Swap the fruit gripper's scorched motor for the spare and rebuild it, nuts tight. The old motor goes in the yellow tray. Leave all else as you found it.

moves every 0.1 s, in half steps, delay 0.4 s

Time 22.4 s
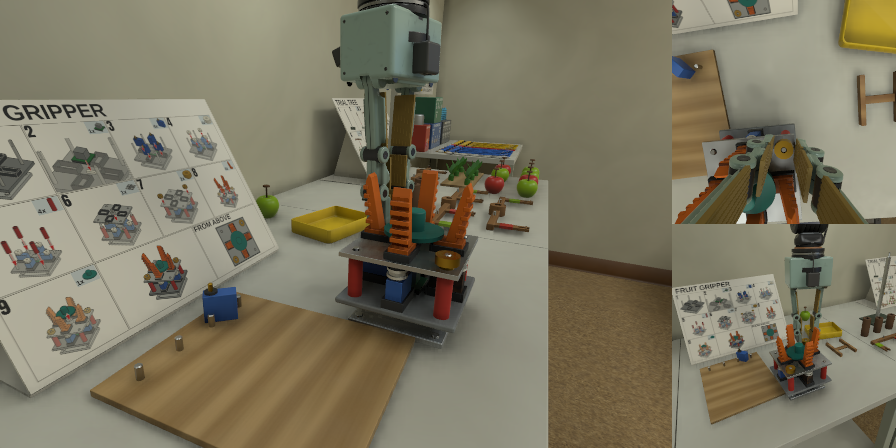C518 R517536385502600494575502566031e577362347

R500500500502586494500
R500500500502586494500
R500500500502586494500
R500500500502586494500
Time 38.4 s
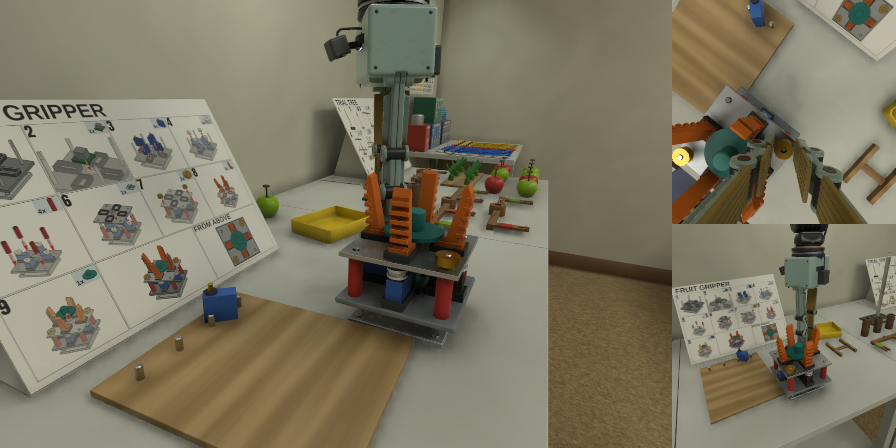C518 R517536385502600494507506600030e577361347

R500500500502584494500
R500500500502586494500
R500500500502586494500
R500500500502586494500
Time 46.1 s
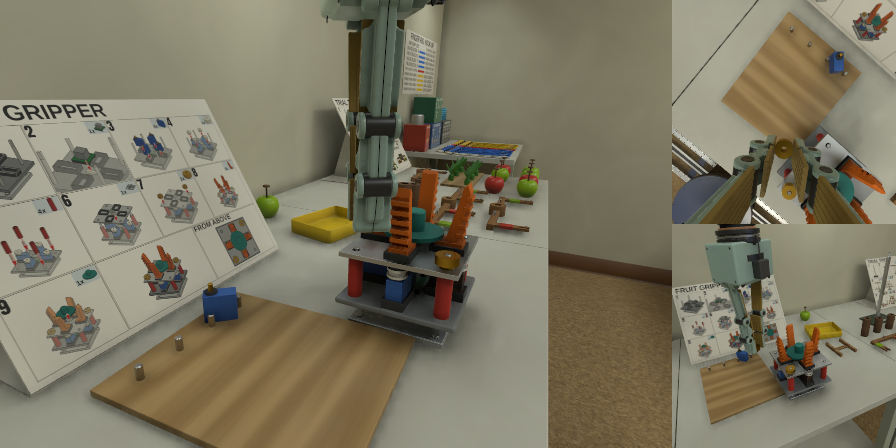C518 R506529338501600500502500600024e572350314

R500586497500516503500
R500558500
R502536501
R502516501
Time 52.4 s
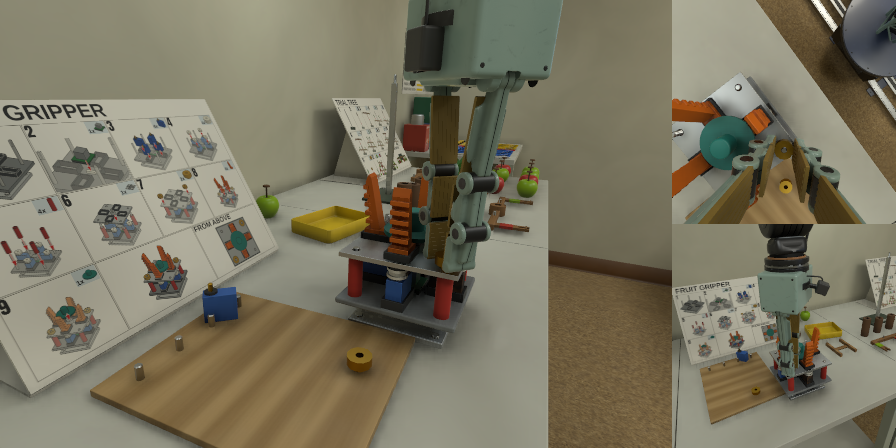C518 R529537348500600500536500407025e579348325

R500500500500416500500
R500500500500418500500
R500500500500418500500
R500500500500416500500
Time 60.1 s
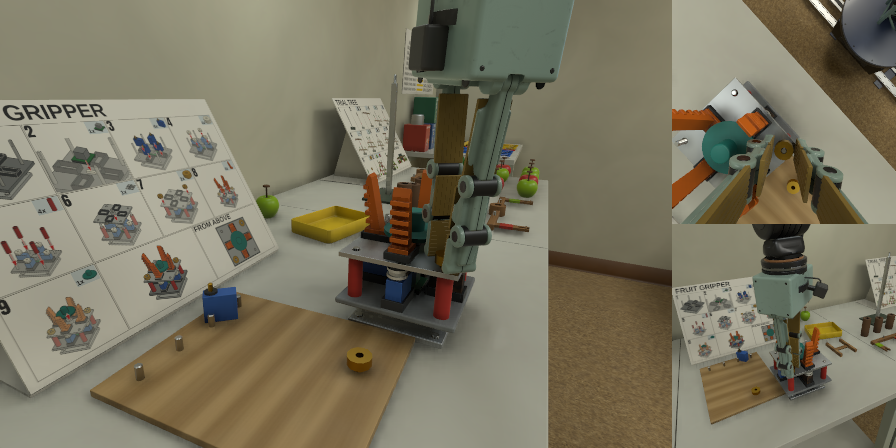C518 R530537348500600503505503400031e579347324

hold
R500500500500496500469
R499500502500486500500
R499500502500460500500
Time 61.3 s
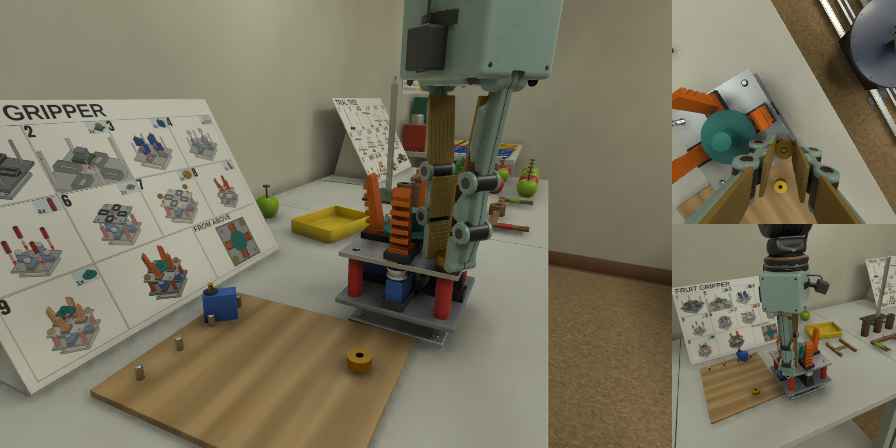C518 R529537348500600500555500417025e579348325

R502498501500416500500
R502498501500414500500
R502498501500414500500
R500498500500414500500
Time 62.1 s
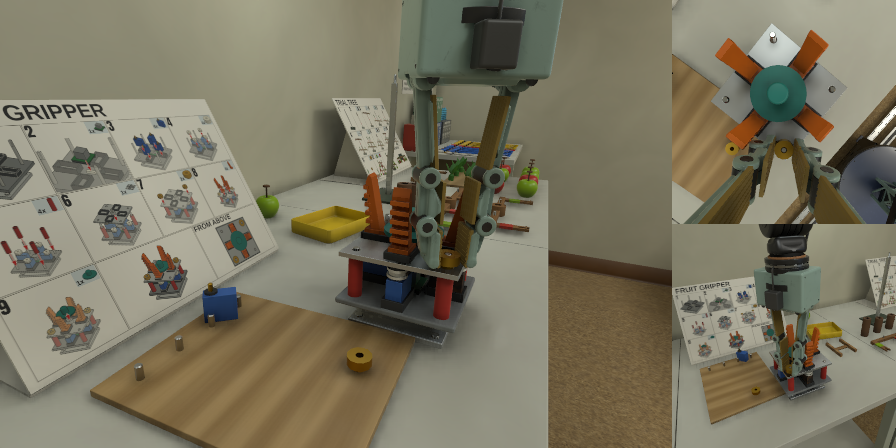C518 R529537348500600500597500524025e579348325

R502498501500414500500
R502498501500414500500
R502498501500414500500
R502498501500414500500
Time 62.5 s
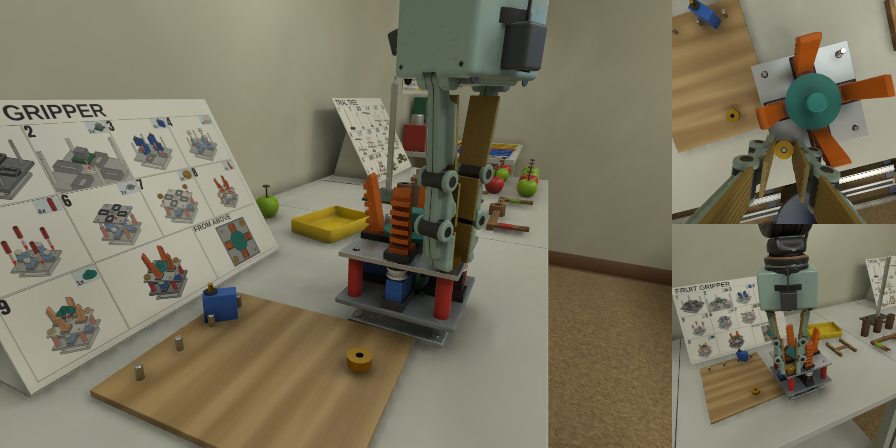C518 R529537348500600500564500577025e579348325

R502498501500414500500
R502498501500414500500
R502498501500414500500
R502498501500414500500
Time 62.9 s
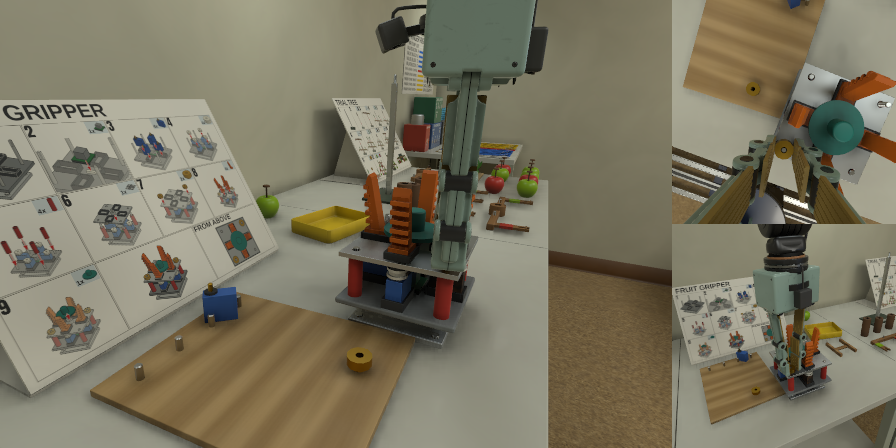C518 R529537348500600500507500600025e578348325

R502498501500416500500
R502498501500414500500
R500498503500414500500
R500498503500414500500
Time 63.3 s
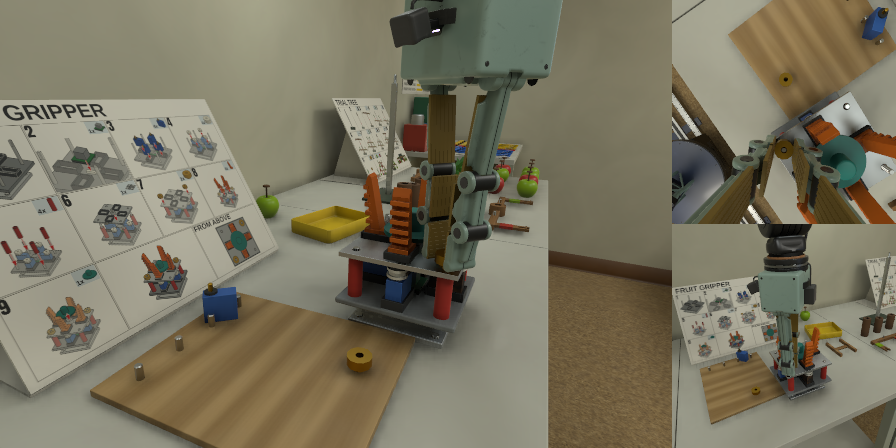C518 R529537348500600500448500585025e579348325

R500498503500414500500
R500498503501414498500
R500498503501414498500
R502498501500414500500
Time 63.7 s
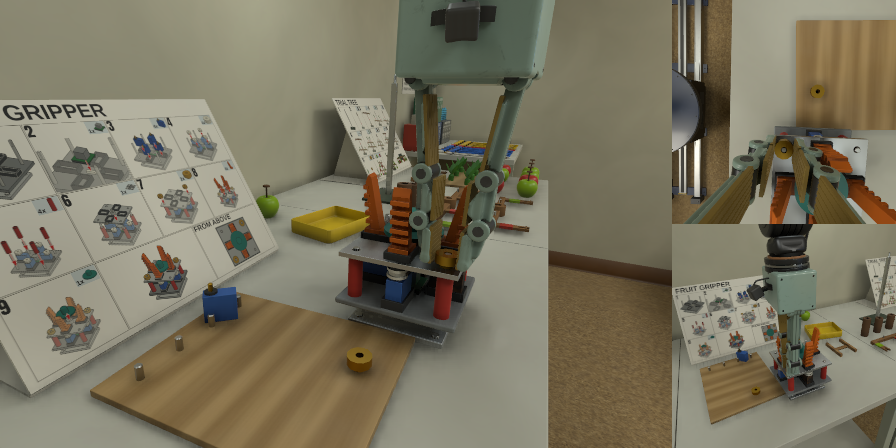C518 R529537348500600500408500539025e579348325

R502498501500416500500
R502498501502418501500
R500498503502442501500
R500498503500474500500
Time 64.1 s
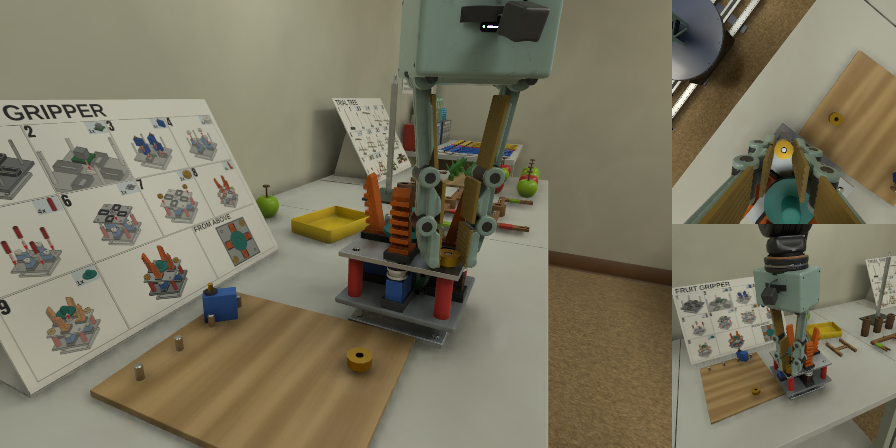C518 R529537348500600500403500477025e579348325

hold
hold
R500500500500500500500
hold
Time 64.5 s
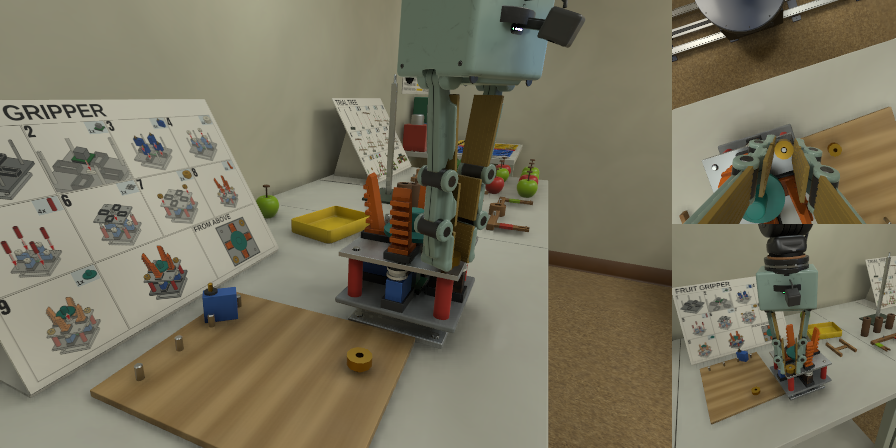C518 R529537348500600500425500434025e579347325

hold
hold
R502500501500506500510
R502498501502512501505
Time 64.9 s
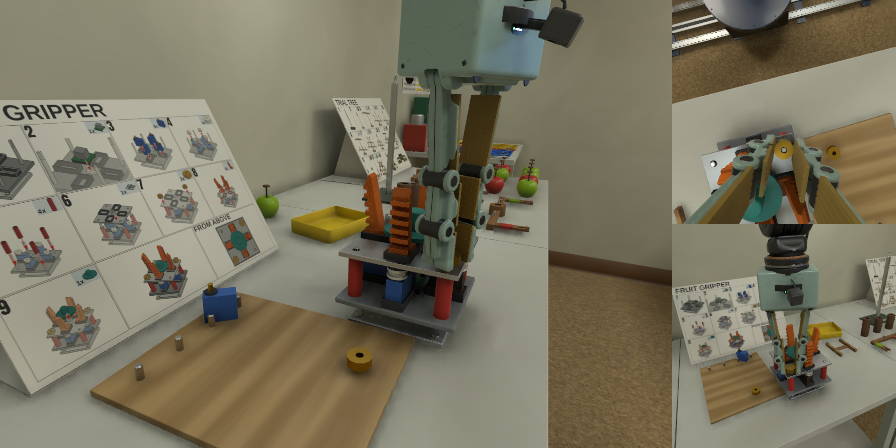C518 R529537348500600499425500433025e579348325

R502498501506528502500
R500498500507542503500
R500500497507552503500
R500502497509554505500
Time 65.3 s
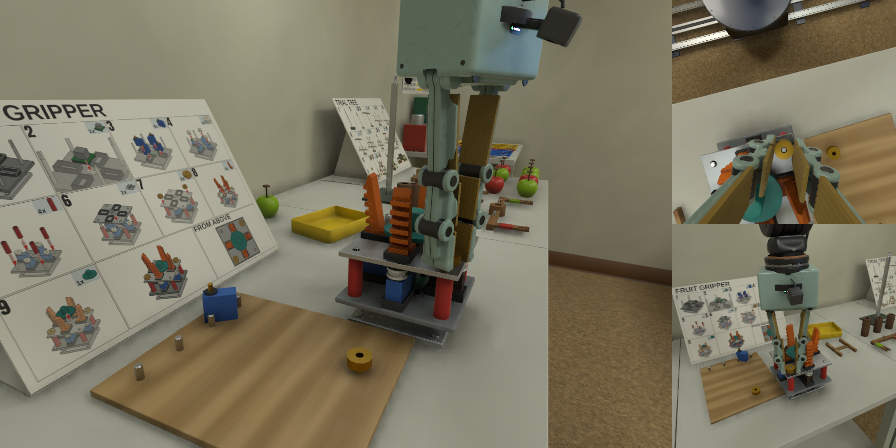C518 R529537348500600499424500435025e579347325

R501500498506564505500
R500500500502574504500
R502500501499582504500
R500500500498584506500
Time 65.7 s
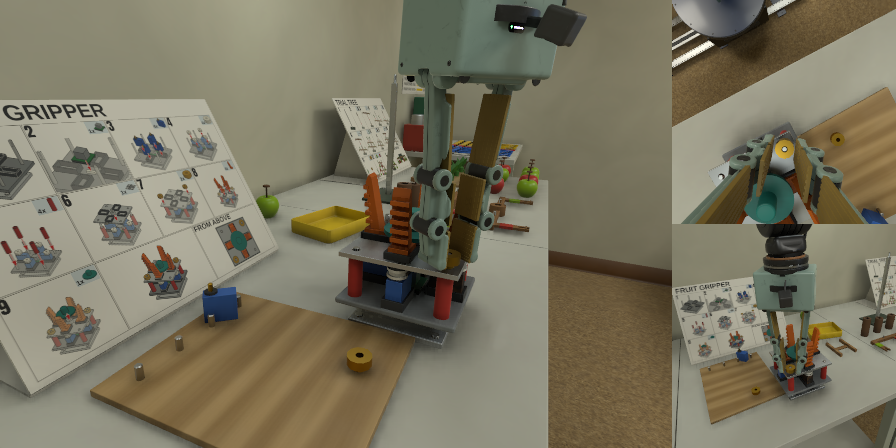C518 R529536349498600504408500461031e579346322

R500500500498586506500
R500500500498586506500
R500502500498586506500
R501500498498586506500
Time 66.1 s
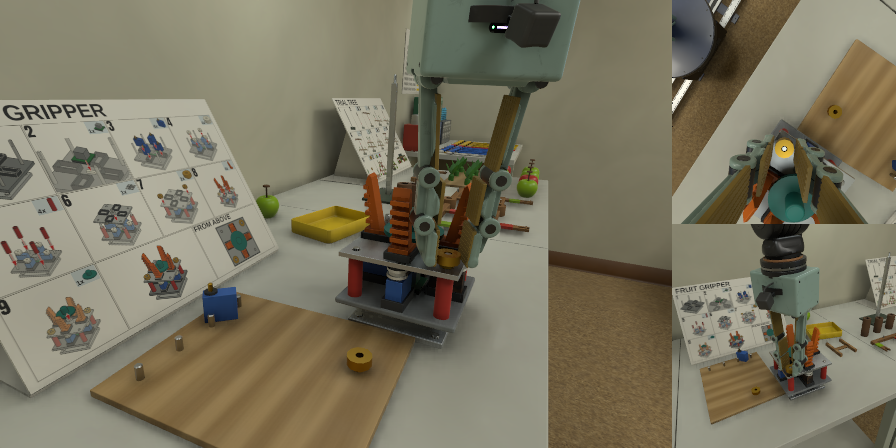C518 R529536348498600507401497514031e579346321

R500500500498586506500
R500500500498586506500
R500500500498586506500
R500500500498586506500
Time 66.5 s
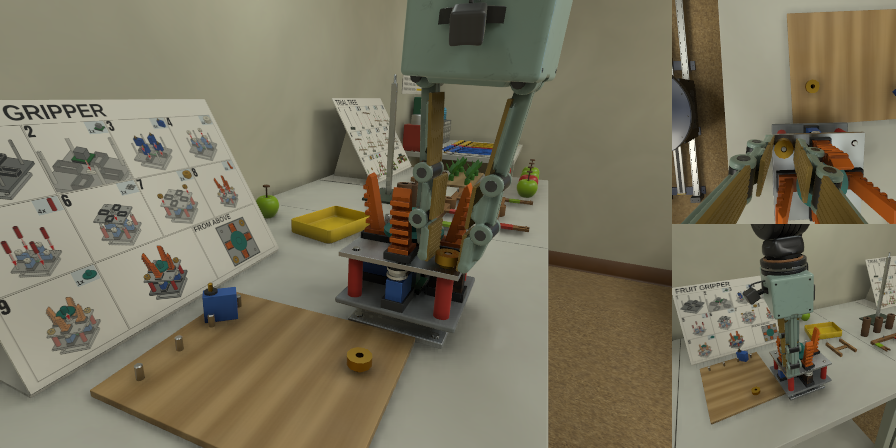C518 R529536348497600507428493569030e579346321

R500500500496586505500
R500500500496586505500
R500500500499586504500
R500500500499586504500
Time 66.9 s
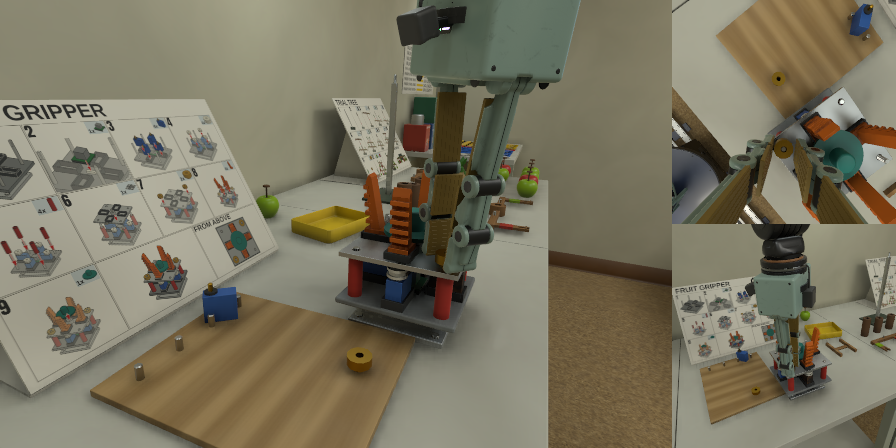C518 R529536348497600507483493598030e579346321

R498500499498586506500
R500500500498584506500
R500500500498584506500
R500500500498582506500
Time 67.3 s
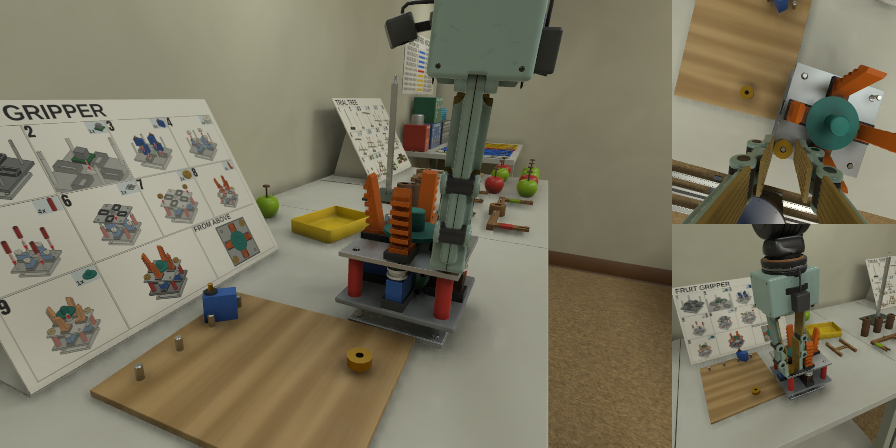C518 R529536348498600507544495590031e579346321

R500500500498582506500
R500500500498582506500
R500500500499584504500
R500500500499584504500
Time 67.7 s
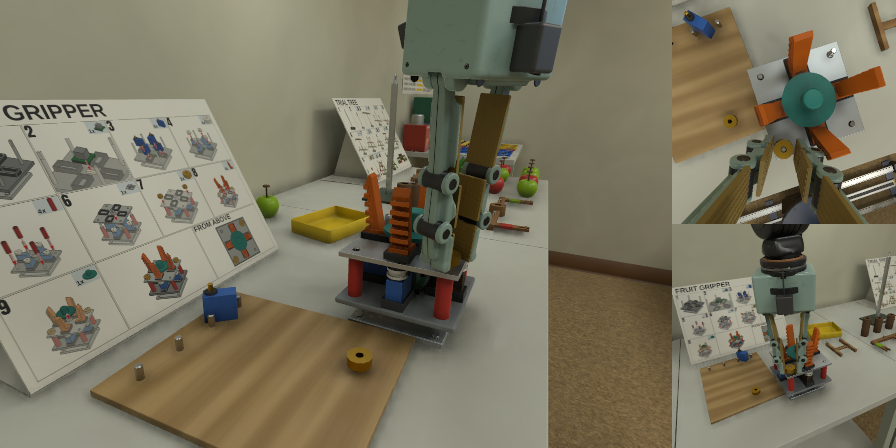C518 R529536348498600506588499548031e579346322

R500500500498584506500
R500500500498584506500
R500500500498584506500
R500500500498584506500
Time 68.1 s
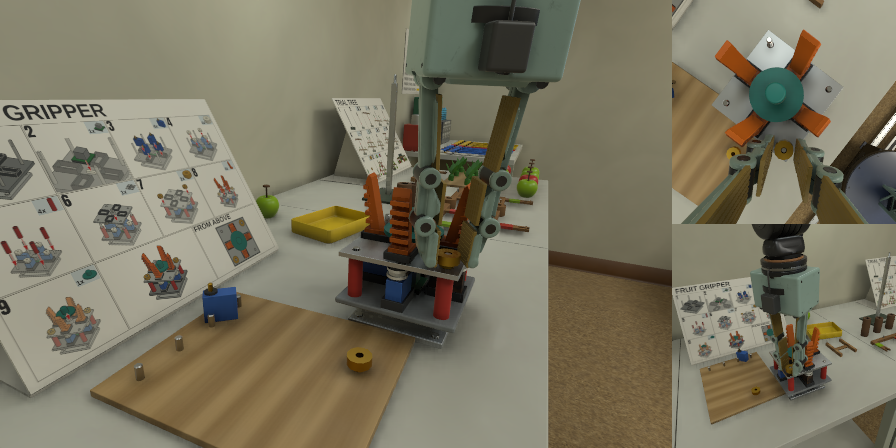C518 R529536348498600507599503490031e579346321

R500500500498582506500
R500500500499582504500
R500500500496586502500
R500500503490596500500
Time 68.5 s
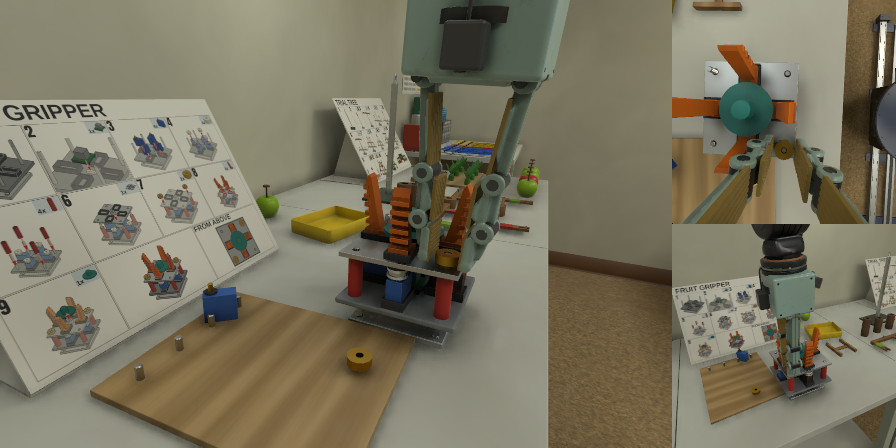C518 R529536348498600506576506435030e579346321

R500500503486584499500
R499500502490546500500
R498500499497514500500
hold
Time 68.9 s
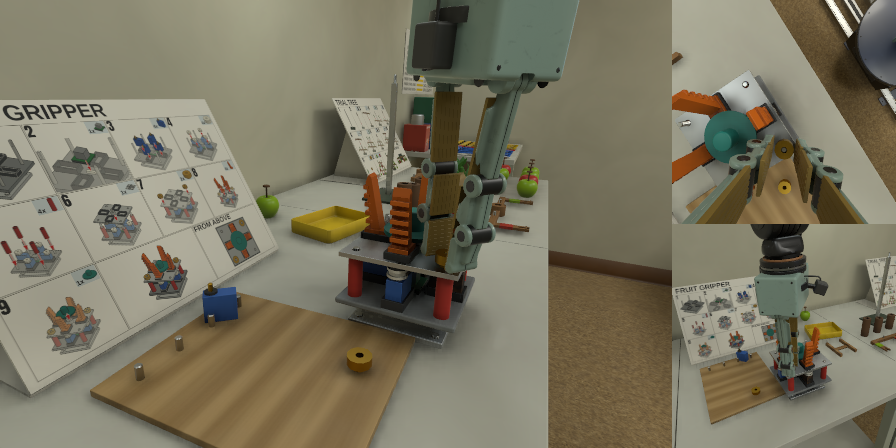C518 R529536348499600505524505403031e579347323

R500500500
hold
hold
R500500500500496500469
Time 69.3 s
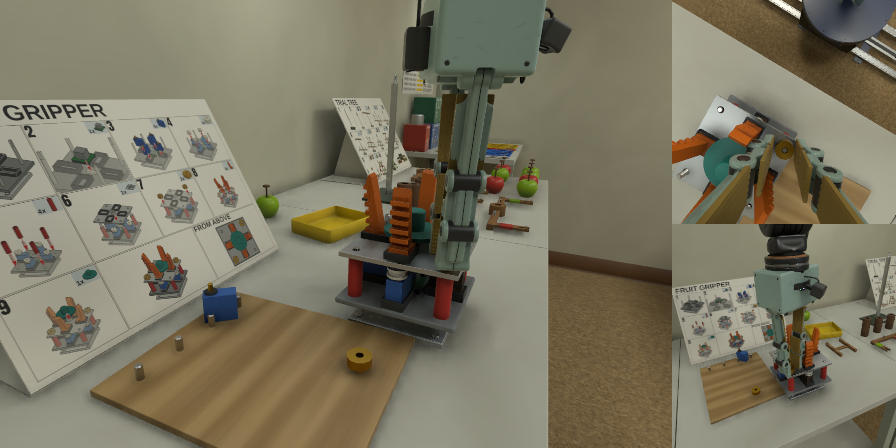C518 R529536349500600500493500400031e579347324

R500500500500488500500
R501500498500460500500
R501500498500434500500
R500500500500418500500
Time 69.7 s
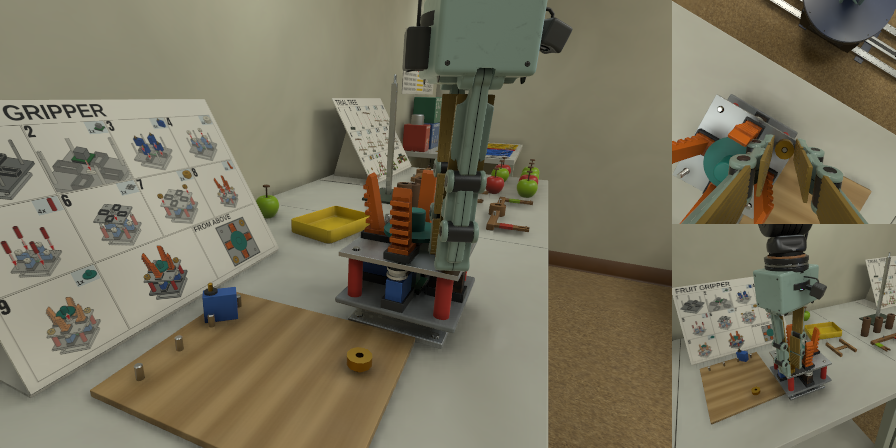C518 R529536349500600500494500400031e579347324

R500500500500414500500
R500500500500414500500
R500500500500414500500
R500500500500414500500
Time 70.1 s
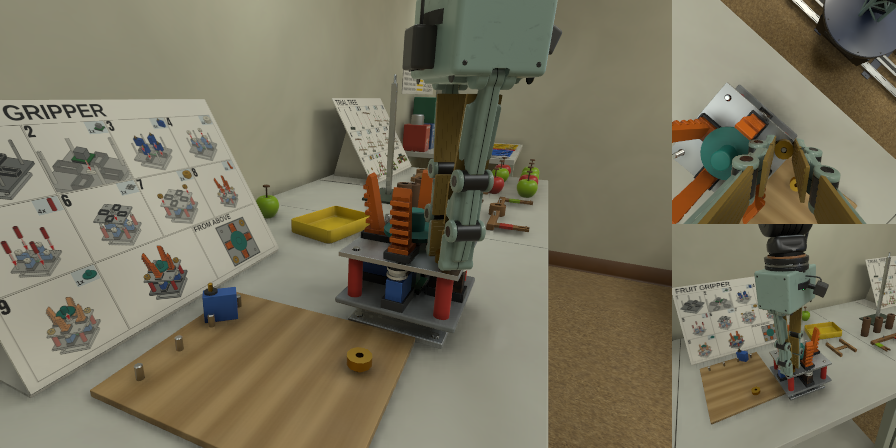C518 R529536348500600500527500404025e579347325

R500500500500414500500
R500500500500414500500
R500500500500414500500
R500500500500414500500
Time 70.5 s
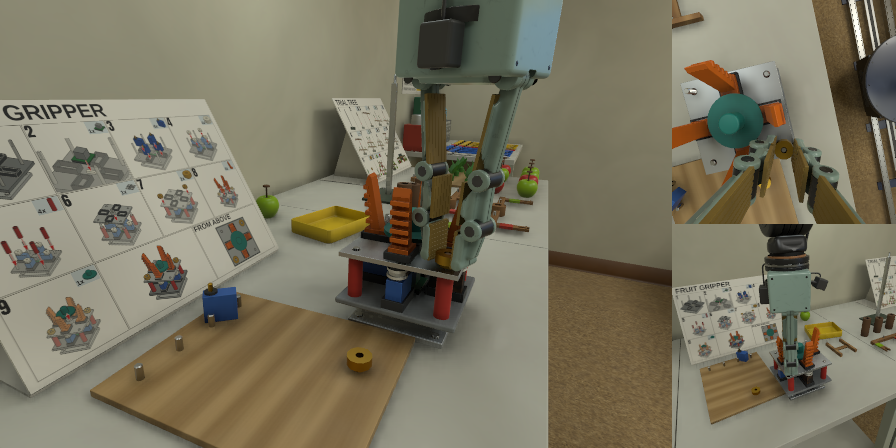C518 R529536349500600500578500438024e579347325

R500500500500414500500
R500500500500414500500
R500500500500414500500
R501500498500414500500
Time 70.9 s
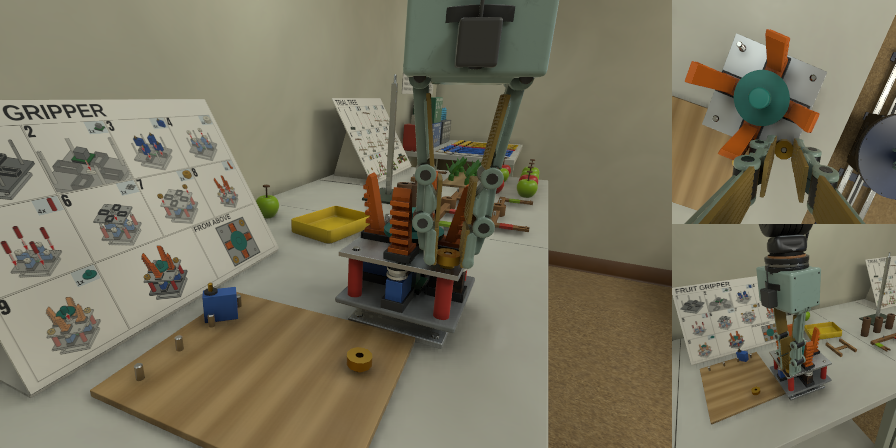C518 R529536349500600500600500495024e579347325

R501500498500414500500
R501500498500414500500
R502500501500414500500
R502500501500414500500
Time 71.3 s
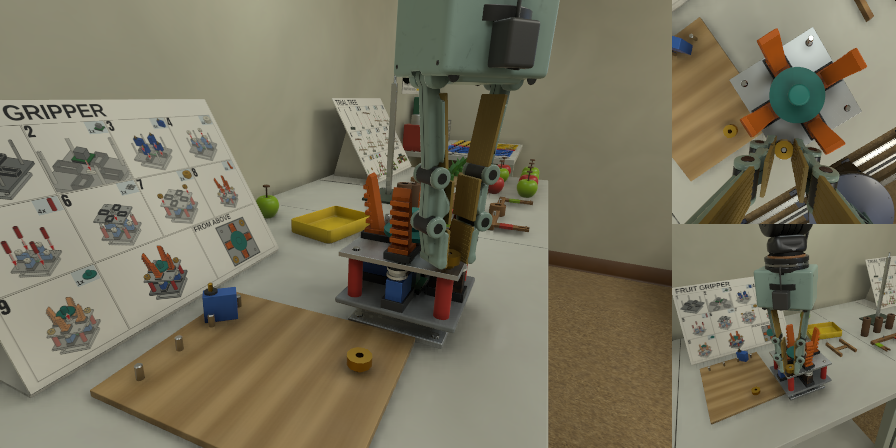C518 R529536349500600500584500555024e579347325

R503500500500414500500
R501500498500414500500
R501500498500414500500
R502500501500414500500
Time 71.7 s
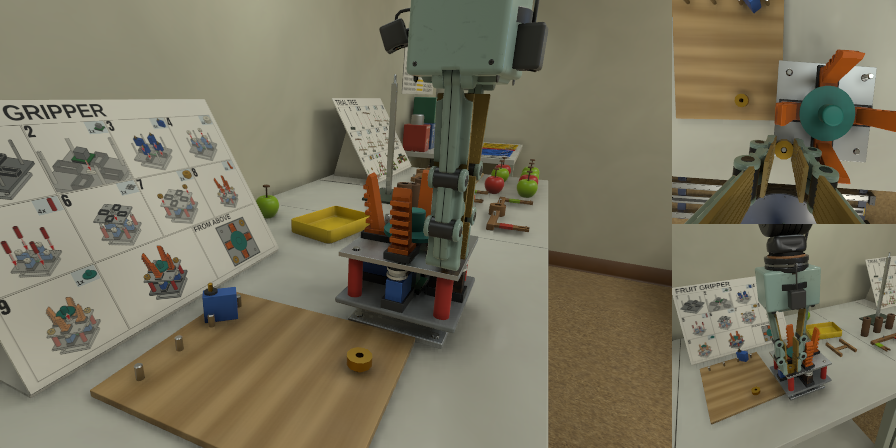C518 R529536348500600500536500593024e579347325

R502500501500414500500
R502500501500416500500
R502500501500416500500
R502500501500414500500
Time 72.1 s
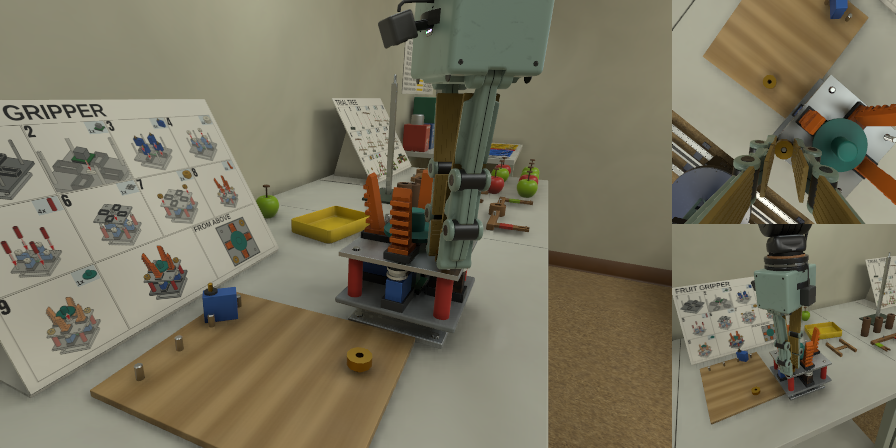C518 R529536348500600500475500597024e579347325

R502500501500414500500
R502500501500414500500
R502500501500414500500
R502500501500414500500
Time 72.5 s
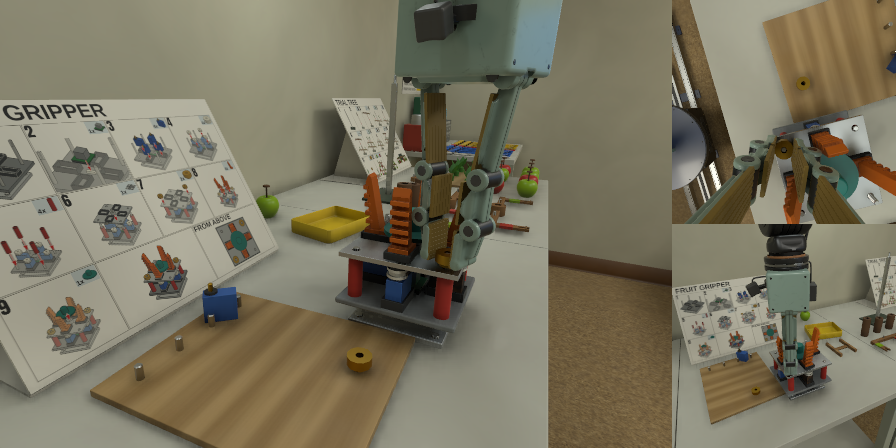C518 R529536348500600500423500564024e579347325

R502500501500414500500
R502500501500414500500
R502500501500414500500
R502500501500418500500
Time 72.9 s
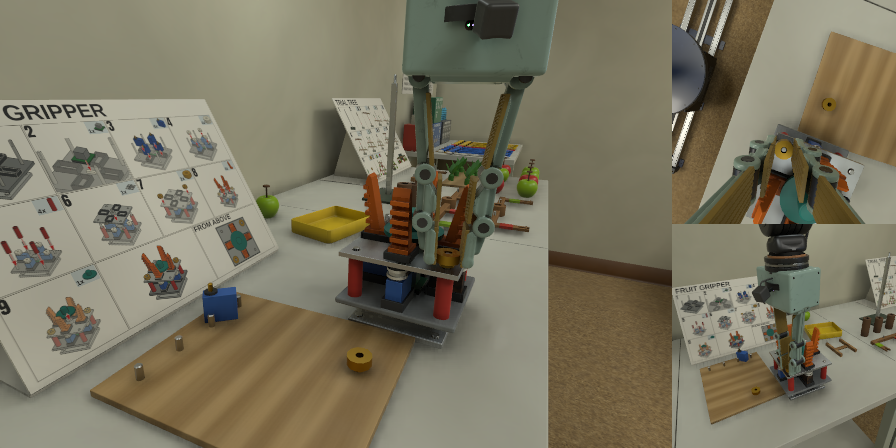C518 R529536348500600500400500507024e579347325

R500500500500444500500
hold
hold
hold
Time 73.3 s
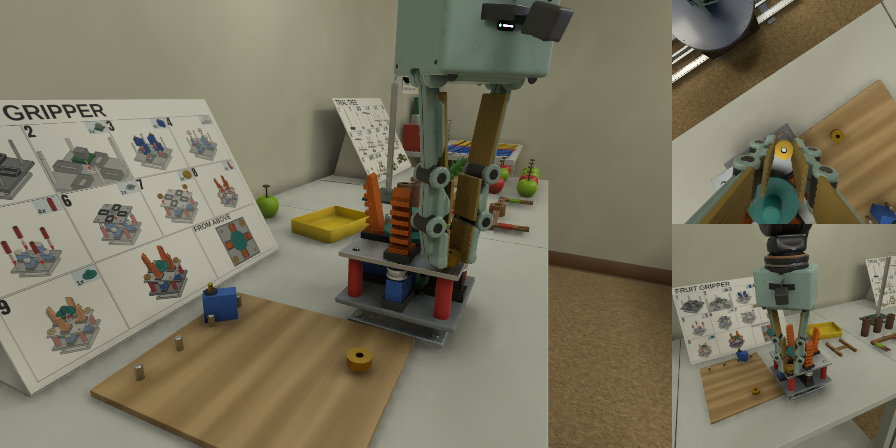C518 R529536348500600500415500448024e579347325

R502500501500504500510
R502500501502510501506
R500500500503528502500
R498500499507544503500
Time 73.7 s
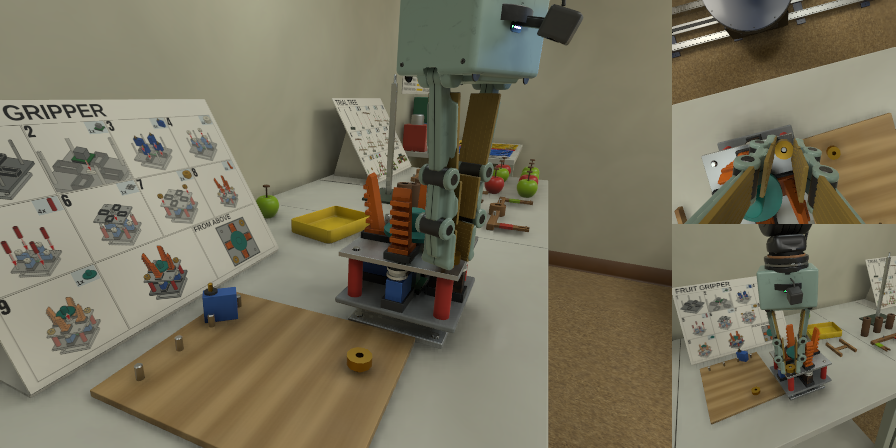C518 R529536348500600500425500434024e579347325

R500500497509552505500
R500500497509554505500
R501498498505562504500
R500500500502574504500
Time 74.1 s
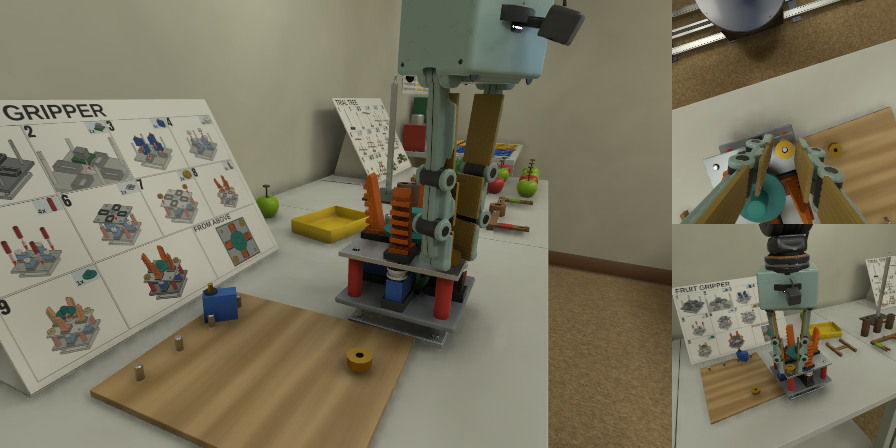C518 R529536348499600501417500445030e579347324

R502500501499582504500
R500500500498586506500
R500500500498586506500
R500500500498586506500
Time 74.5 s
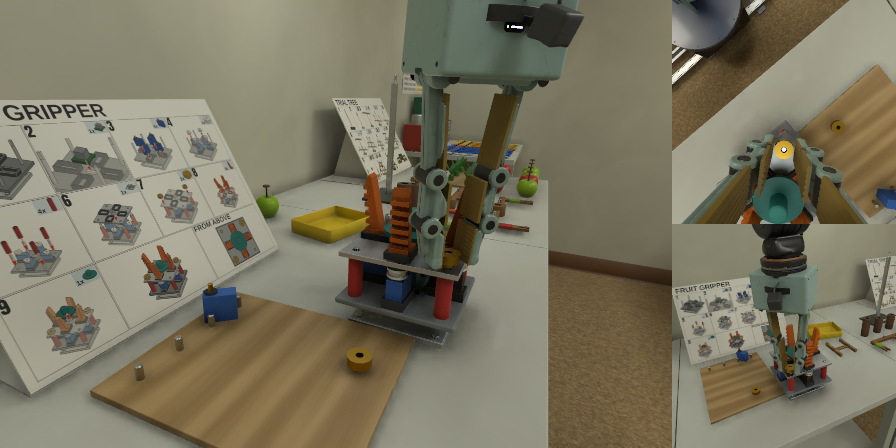C518 R529536348498600506401499484030e579346321

R500500500498586506500
R500500500498586506500
R500500500498586506500
R500500500499586504500
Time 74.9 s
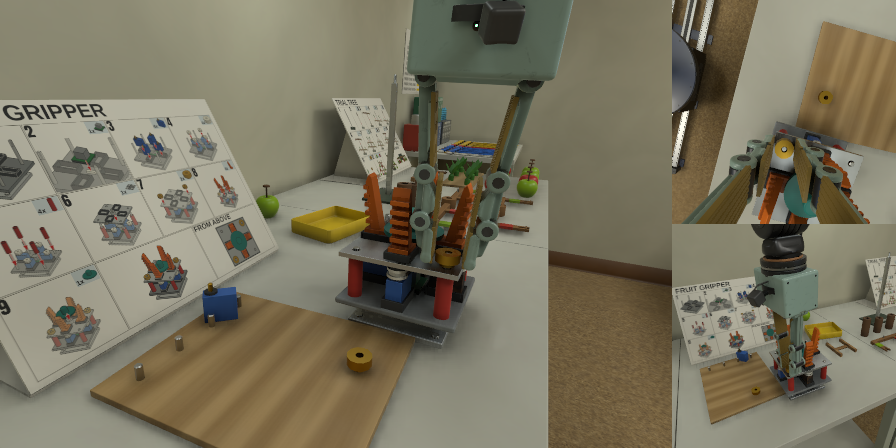C518 R529536348498600507410495544030e579346321

R500500500499586504500
R500500500498584506500
R500500500498584506500
R500500500498586506500
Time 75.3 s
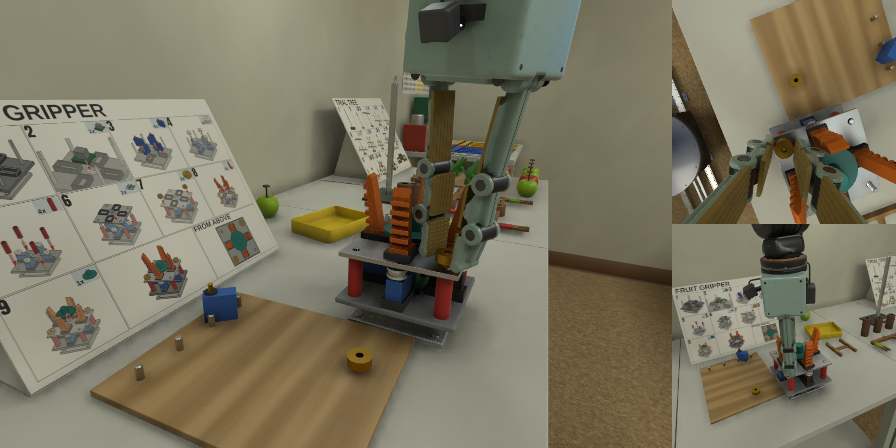C518 R529536348497600507454493588030e579346321

R498500499498586506500
R500500500498586506500
R500500500498586506500
R500500500498586506500
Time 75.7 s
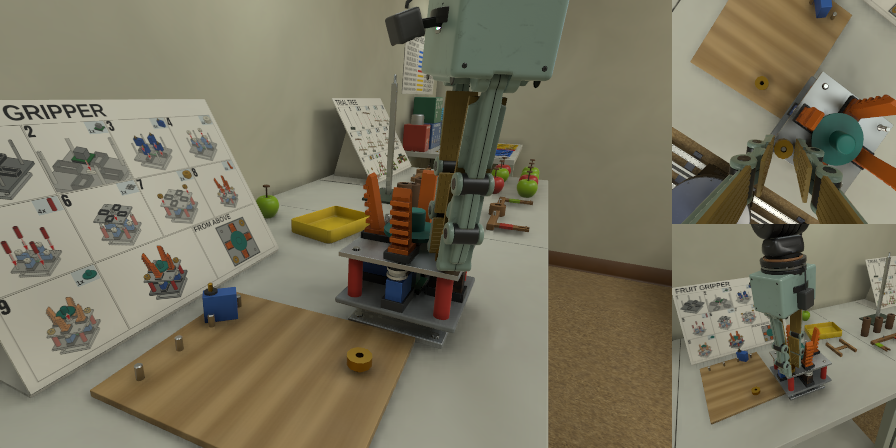C518 R529536348498600507514494599030e579346321

R500500500498586506500
R500500500498586506500
R500500500498586506500
R500500500498586506500
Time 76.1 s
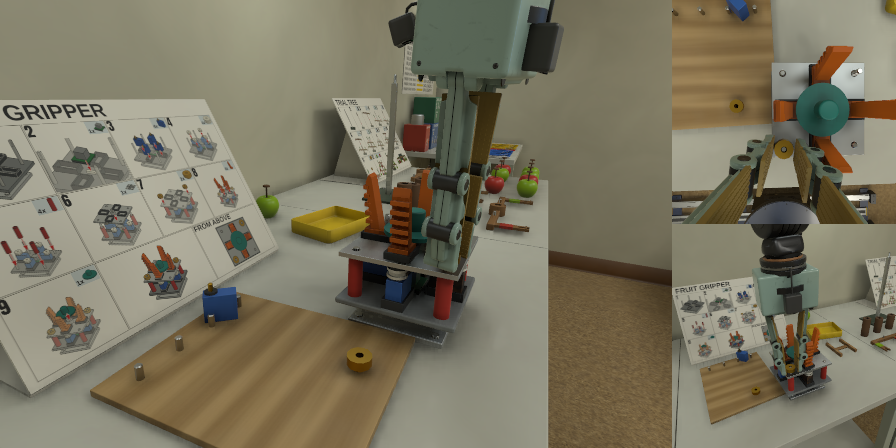C518 R529536348498600507569497572030e579346321

R501500498498586506500
R501500498498584506500
R500500500498584506500
R500500500498584506500
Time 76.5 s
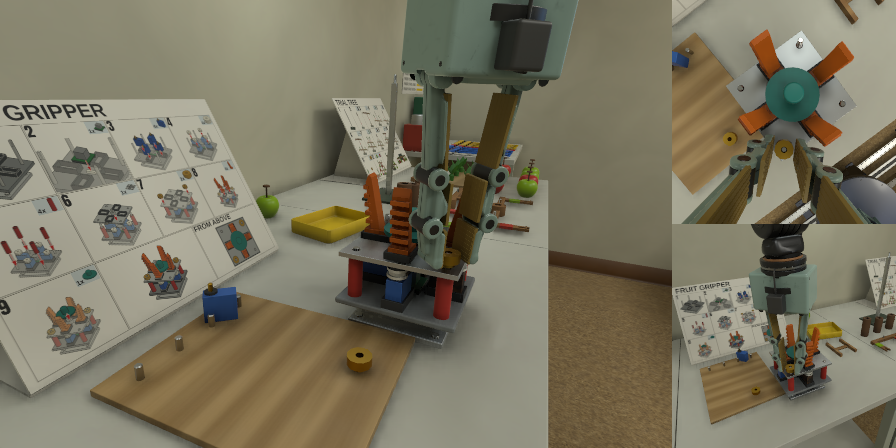C518 R529536348497600507598501518030e579346321

R500500500499584504500
R500500500499582504500
R500500500498582506500
R502500501498582506500
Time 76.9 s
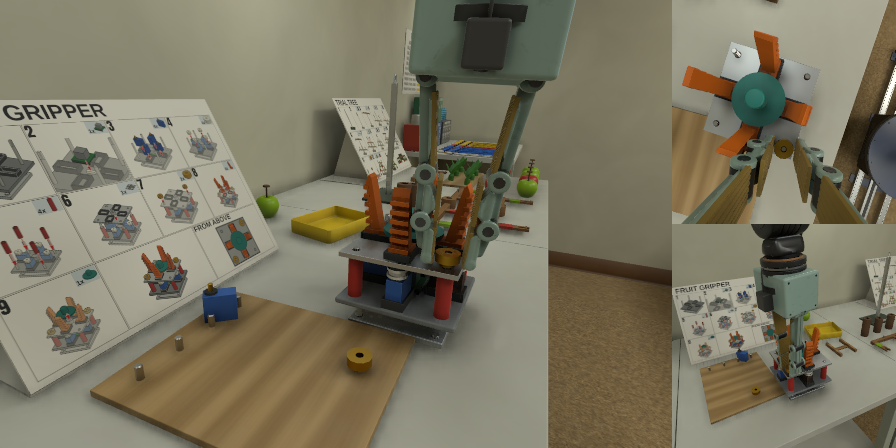C518 R529536348497600507591505458030e579346321

R500500503493590502500
R499500502487598500500
R498500503486578499500
R497500500493538499500
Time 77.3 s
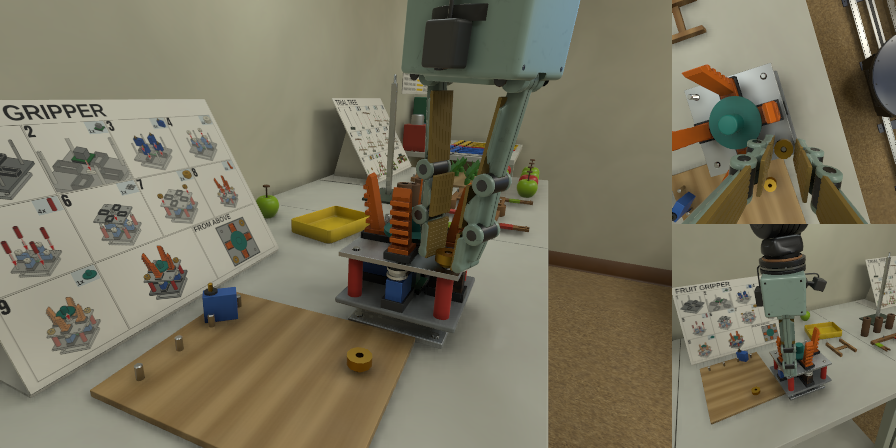C518 R529536348498600507551507414030e579346321

hold
hold
R502500501500498500470
R502500501500496500500
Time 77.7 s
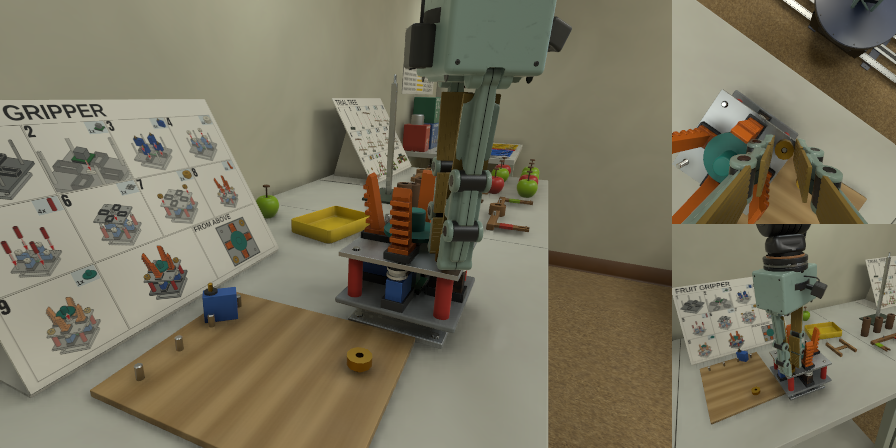C518 R529536349500600500494500400030e579347324

R500500500500488500500
R500500500500460500500
R500500500500430500500
R500500500500414500500
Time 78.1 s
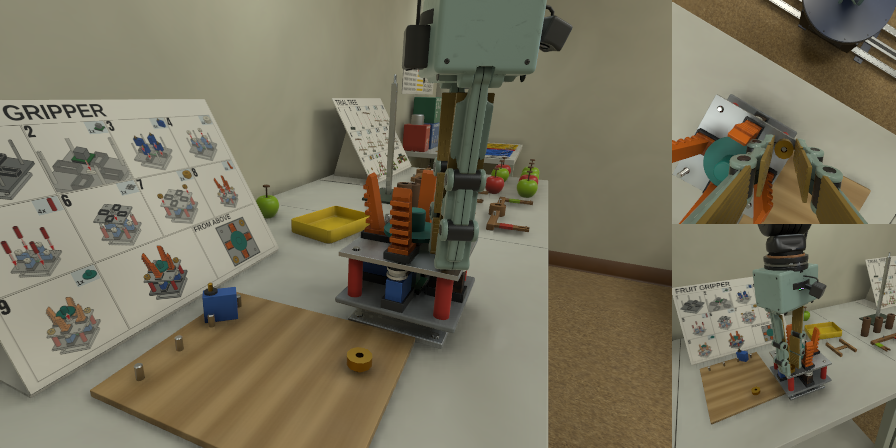C518 R529536348500600500494500400028e579347324

R500500500500414500500
R500500500500414500500
R500500500500414500500
R500500500500414500500
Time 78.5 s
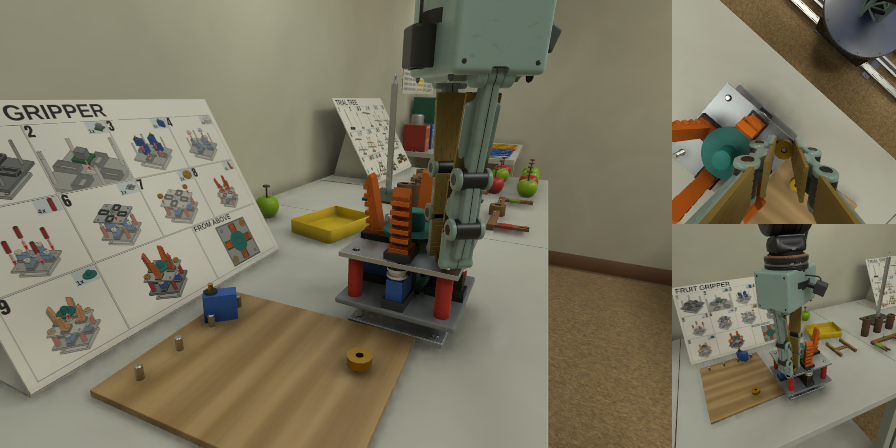C518 R529536348500600500528500404024e579347324

R500500500500414500500
R500500500500414500500
R500500500500414500500
R500500500500414500500
